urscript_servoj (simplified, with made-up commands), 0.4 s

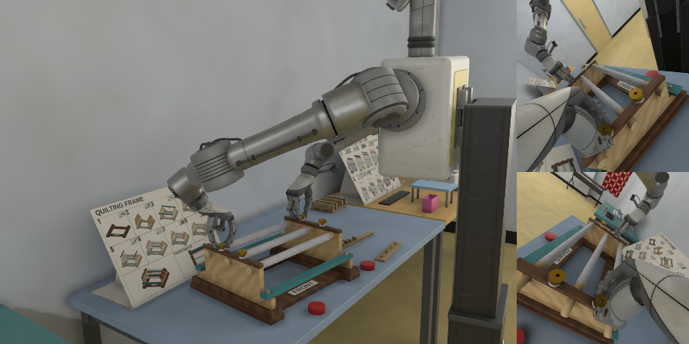R joints 34 71 -63 112 84 -36 -30, 513 -300 179, -2 -2 -100, 36 93 -2, 20, tips 16 33 134, 26 68 135, 6 69 135, -11 45 61. L joints 60 31 -69 73 107 -68 -80, 618 66 180, 1 -1 -100, 51 86 0, 20, tips 15 -31 134, 25 -67 135, 6 -67 135, -11 -45 61. Torso joints 931. Base. Camera -211 1291 739, 48 -85 -22, -87 -49 -3
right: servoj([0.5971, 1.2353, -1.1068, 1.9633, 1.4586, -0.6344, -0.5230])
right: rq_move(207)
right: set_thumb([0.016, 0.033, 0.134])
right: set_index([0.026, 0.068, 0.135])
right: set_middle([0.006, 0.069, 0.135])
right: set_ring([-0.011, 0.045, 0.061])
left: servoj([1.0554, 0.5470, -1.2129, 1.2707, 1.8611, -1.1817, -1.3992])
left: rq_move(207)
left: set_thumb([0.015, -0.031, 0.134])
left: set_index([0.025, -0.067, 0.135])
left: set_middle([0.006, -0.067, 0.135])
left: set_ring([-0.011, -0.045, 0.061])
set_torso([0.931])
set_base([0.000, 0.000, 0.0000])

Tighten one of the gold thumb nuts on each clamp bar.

right: servoj([0.1555, 1.0147, -0.7258, 2.1004, 0.4696, -0.8932, 0.6180])
right: rq_move(243)
right: set_thumb([0.016, 0.045, 0.130])
right: set_index([0.024, 0.062, 0.133])
right: set_middle([0.006, 0.063, 0.133])
right: set_ring([-0.011, 0.046, 0.061])
left: servoj([1.1794, 0.2766, -1.2667, 0.8658, 1.8263, -1.6712, -2.1625])
left: rq_move(243)
left: set_thumb([0.015, -0.045, 0.131])
left: set_index([0.024, -0.059, 0.133])
left: set_middle([0.006, -0.061, 0.132])
left: set_ring([-0.011, -0.046, 0.060])
set_base([0.000, 0.000, 0.0004])
